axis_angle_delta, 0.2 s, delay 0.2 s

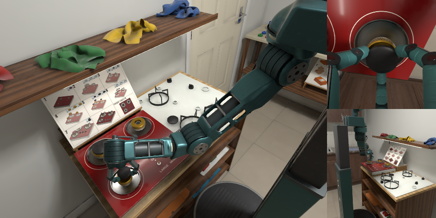R 384 434 138, 1 0 -100, -93 37 -1, 48, tips 0 -32 153, 29 17 152, -28 16 153. Base. Camera -42 585 834, 55 -50 -67, -71 -70 -6

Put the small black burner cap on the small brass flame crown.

position: 0.0 0.1 -0.2; rotation: 0.98 0.08 -0.19 0.3; gripper: 3.4; thumb: 0.0 1.0 -0.3; index: -1.3 -0.8 -0.4; middle: 1.3 -0.8 -0.5
base: 0.0 0.0 0.0
